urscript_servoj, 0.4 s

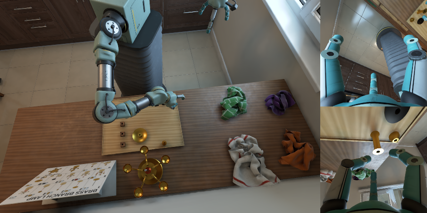R joints 49 69 -83 122 -138 47 133, 414 -254 96, 35 40 -85, -16 92 36, 57, tips 0 -15 147, 42 24 146, -39 22 147. L joints 110 29 -89 99 -112 121 -59, 471 112 426, 0 0 -100, 0 -100 0, 142, tips 0 82 147, 71 -41 147, -71 -41 147. Torso joints 494. Base. Camera 481 -685 1010, -15 36 -92, 94 34 -2
servoj([0.8550, 1.2084, -1.4405, 2.1239, -2.4118, 0.8156, 2.3147]) # right
rq_move(153) # right
set_thumb([0.000, -0.015, 0.147]) # right
set_index([0.042, 0.024, 0.146]) # right
set_middle([-0.039, 0.022, 0.147]) # right
servoj([1.9256, 0.4995, -1.5492, 1.7298, -1.9564, 2.1117, -1.0366]) # left
rq_move(0) # left
set_thumb([0.000, 0.082, 0.147]) # left
set_index([0.071, -0.041, 0.147]) # left
set_middle([-0.071, -0.041, 0.147]) # left
set_torso([0.494])
set_base([0.000, 0.000, 0.0000])

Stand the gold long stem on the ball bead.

servoj([0.8141, 1.1890, -1.4465, 2.0822, -2.4343, 0.7711, 2.3246]) # right
set_index([0.043, 0.025, 0.147]) # right
set_middle([-0.039, 0.022, 0.146]) # right
set_base([0.000, 0.000, -0.0001])
